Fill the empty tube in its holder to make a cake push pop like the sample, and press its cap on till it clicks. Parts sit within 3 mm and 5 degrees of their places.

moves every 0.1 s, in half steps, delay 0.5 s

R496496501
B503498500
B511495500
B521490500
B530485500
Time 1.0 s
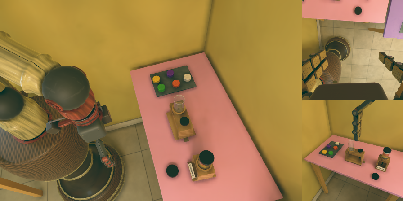C557 R455644309501600500535500406132e361550349

B535481500
R504500499 B538480500
B536482500
B531485500
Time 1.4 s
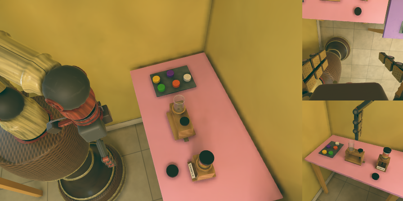C557 R458644308501600500535500406132e366550348

B522489500
B512494500
hold
hold
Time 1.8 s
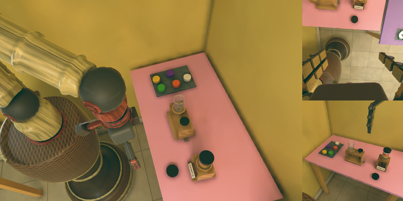C557 R474645307500600500535500406132e378550347

hold
hold
hold
hold
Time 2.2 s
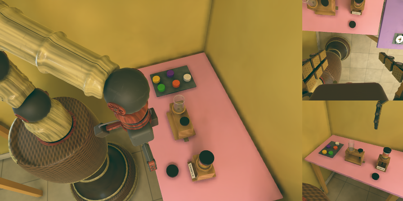C557 R483645306500600500535500406132e388550346

hold
hold
R508500520500500500460
R524508541500502500460
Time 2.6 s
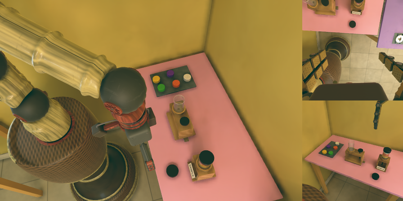C557 R482644306501600500535500406132e388550346

R541524564500502500460
R549538575500502500500
R551552579500502500500
R548562576
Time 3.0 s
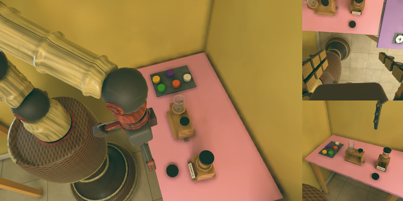C557 R482644306501600500535500406132e388550346

R544568572500502497460
R542572568501504496460
R541574566503504497460
R540578565501502499460
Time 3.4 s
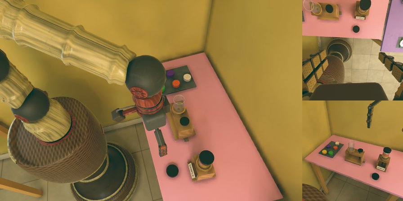C557 R493652321499600499533500406127e396552346

R541580564501502499466
R541580564
R541580564501504499500
R541578564
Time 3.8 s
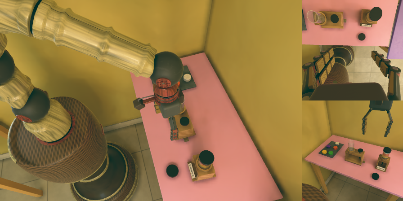C557 R501666333500600499531499405097e404554348

R541578564500502497500
R538570561500502497500
R531552551
R523534537501502499500
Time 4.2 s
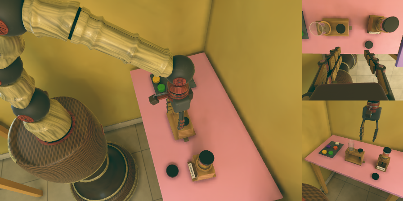C557 R510682347499600500530500404060e417560350

R511514520
hold
hold
hold
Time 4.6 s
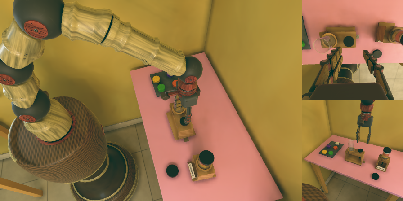C557 R518698360499600499527499404058e431568355

hold
R500498500
hold
R499494499
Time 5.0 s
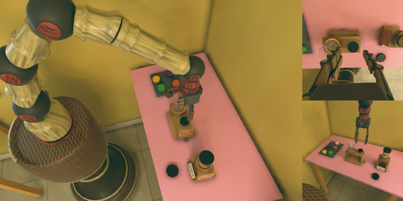C557 R521701363500600500527500404058e435571357

R497494500
hold
hold
hold
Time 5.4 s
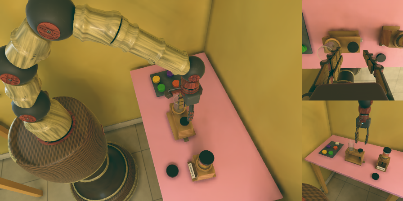C557 R521702363500600500527500404058e435571357

R493512499
R487530496
R487552496
R494564497
R497564500
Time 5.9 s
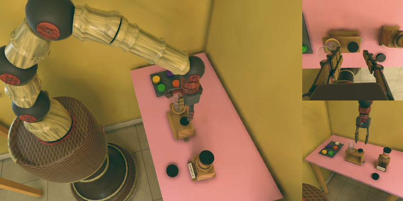C557 R521701363500600500527500404058e435571357

R499554499501500499481
R497534500500500497500
R496522499
R496508501
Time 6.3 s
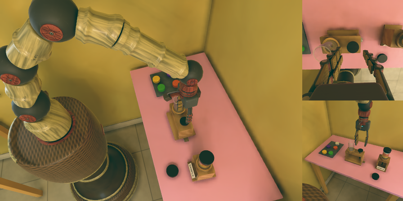C557 R520707363500600500527500404058e437573357

R497502500
hold
hold
hold
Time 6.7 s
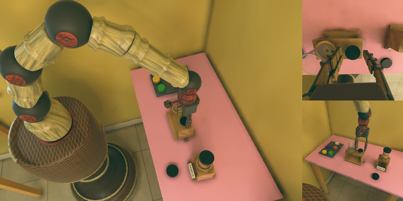C557 R520719363500600500527500404058e442578357

R499498501500500500494
hold
hold
R499478501
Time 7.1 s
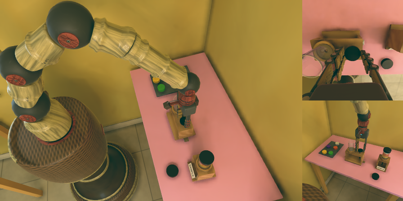C557 R520721363500600500527500404043e443579358

R499456501
R499424501
R497404500
R497390500
R497388500
R499388501
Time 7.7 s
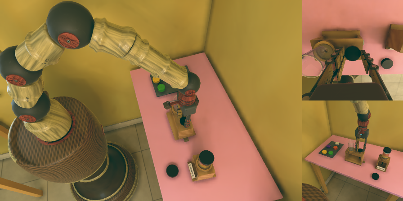C557 R520719363500600499527499404043e441577358

R499390507
R493402524
R486422545
R480454571
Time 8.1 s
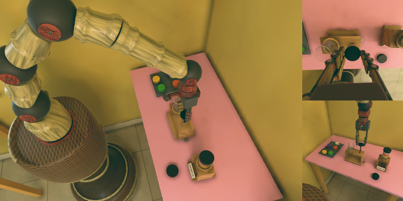C557 R519700363501600500527500404043e432569357

R476488586
R477530579
R484560555
R492584525
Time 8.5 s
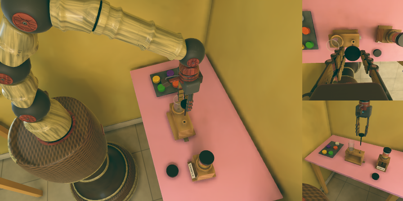C557 R519681365501600500527500404043e425564357

R496590507
R496578496
R499554496
R497524497
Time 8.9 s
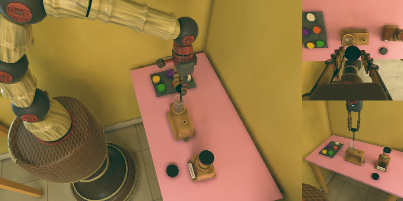C557 R515680382500600499527499404043e423564364

hold
R499496499
hold
hold
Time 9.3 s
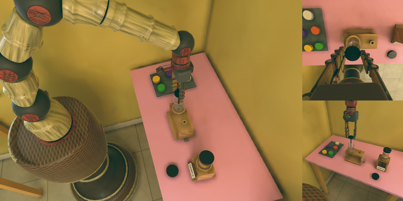C557 R514697384500600500527500404043e429568365

hold
R497496497
hold
hold
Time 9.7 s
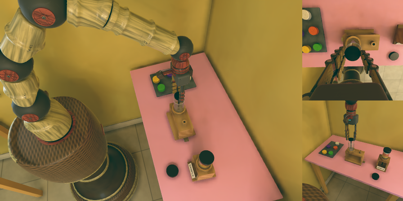C557 R514699384500600500527500404043e430569365

hold
hold
R499506496
R499514496500500500510
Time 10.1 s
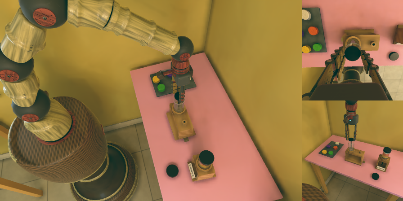C557 R514699384500600500527500404043e430569365

R499520496500500500509
R499518499
R497510497
hold
hold
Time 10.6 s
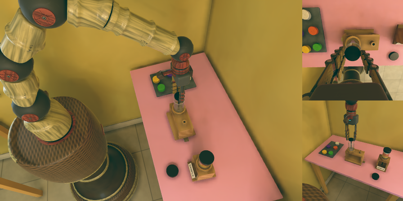C557 R514699383500600500527500404043e430569365

hold
R499498499
hold
hold
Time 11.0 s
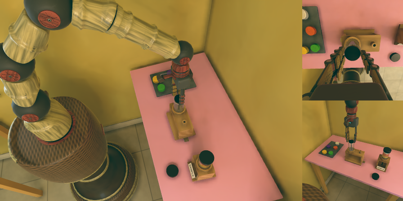C557 R514703383500600500527500404051e432570365

hold
R497474503500500500508
R493452510
R484450533500506500500
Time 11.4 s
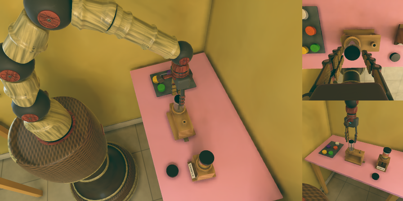C557 R514703383500600500527500404052e432570365

R470470558500510500500
R463500582500512500500
R459522595500514500500
R458542596500516500500
R458550593500516500500
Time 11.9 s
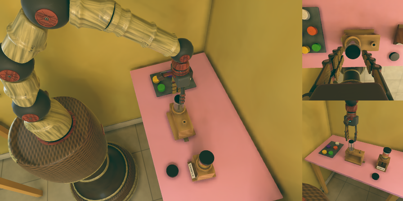C557 R514698384500600500527500404052e428568366

R458558590503516500500
R458560588503518500500
R460564585503518500500
R462566583503518500500
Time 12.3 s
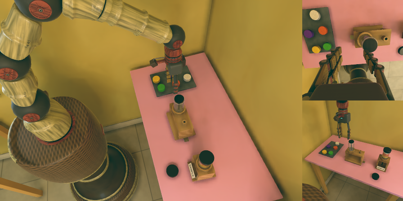C557 R506699401500600499517499401060e426568374

R463568582503516500500
R463570579501516499500
R465574575501516499500
R467572569503514500500
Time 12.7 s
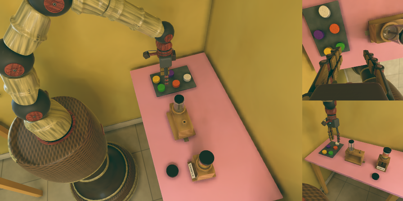C557 R497712420500600499505499400060e428574384

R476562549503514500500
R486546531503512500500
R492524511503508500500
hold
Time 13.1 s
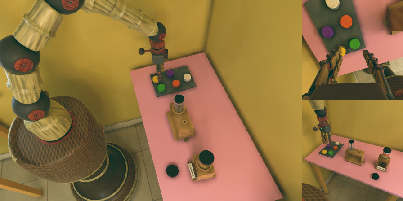C557 R491724435500600499495499400060e430580394

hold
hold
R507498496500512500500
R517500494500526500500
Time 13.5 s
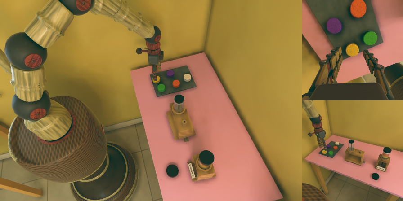C557 R486738447500600499485499401060e433589403

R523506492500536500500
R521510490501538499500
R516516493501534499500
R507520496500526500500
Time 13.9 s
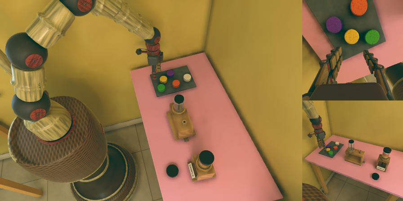C557 R485739447500600500483500401060e433589404

R500520497499516499500
R500514497499506499481
R499510499
R499508496
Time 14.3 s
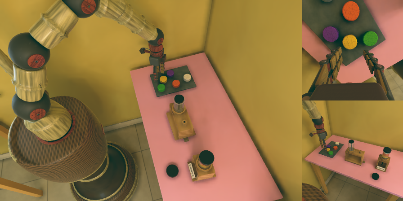C557 R489741446500600500462500408060e436591403

R497504497
hold
hold
hold
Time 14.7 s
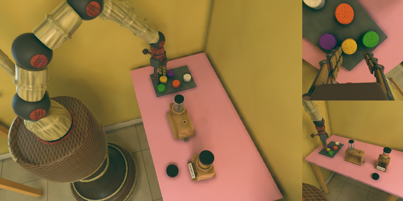C557 R491745446500600499450499413060e438595405

hold
hold
hold
hold
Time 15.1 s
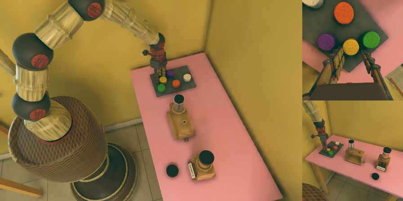C557 R490747446500600499450499413045e438595405

hold
hold
hold
R500496497501500499519
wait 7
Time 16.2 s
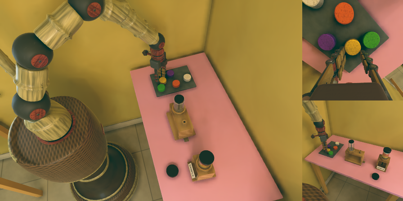C557 R491746446501600500451500413041e438595405

R499488499
R499472499
R506458494501494501500
R520458483501480501500
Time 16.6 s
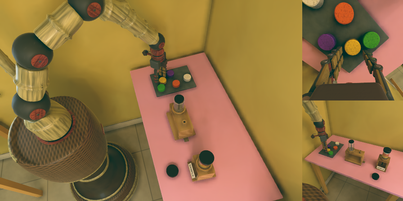C557 R491746446501600500451500413060e438595405

R527468479500456500500
R518484484500426500500
R503496494499402501500
R497498500499388501500
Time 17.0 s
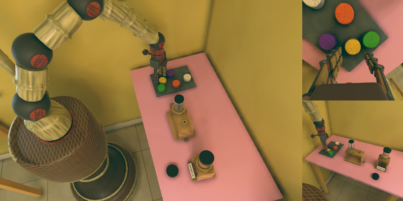C557 R491745446501600500451500413060e437594404

R497496500500386500500
R500496497503392500500
R499496496501416501500
R499496496500454500500
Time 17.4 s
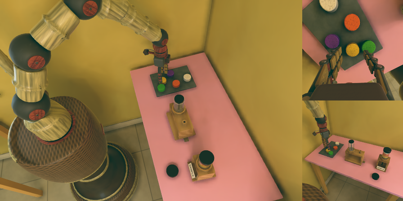C557 R495739443500600500487500401060e438591401

hold
R499498499
hold
R499506499
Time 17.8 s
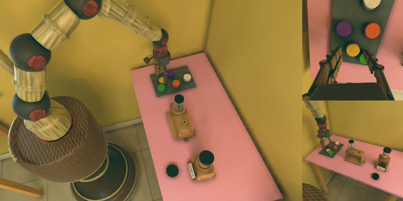C557 R495739444500600500560500420060e438591401

R499522499
R499536499500500500481
R499534499
R500522497
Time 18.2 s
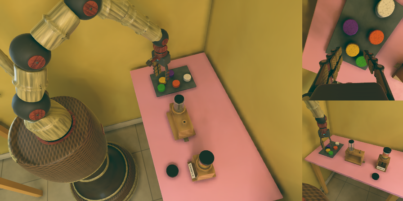C557 R495739444500600500569500428060e438591401

hold
hold
hold
hold
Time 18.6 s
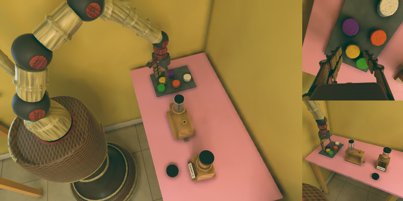C557 R495744444500600500569500428060e440595403

hold
hold
hold
hold
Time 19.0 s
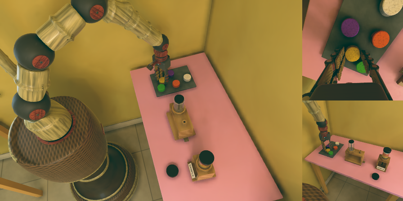C557 R495746444500600500569500428041e440596403

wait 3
R499476499
R500450497
R500420494
R501404487
R504394479500504500500
R507394470499508501500
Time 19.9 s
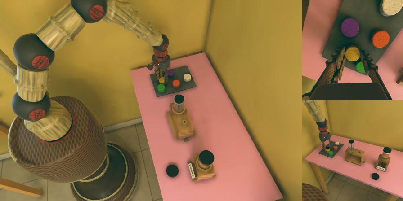C557 R495746444500600500569500428041e440595403

R511398460499514501500
R516402451500520500500
R520412438500524500500
R523418426500526500500
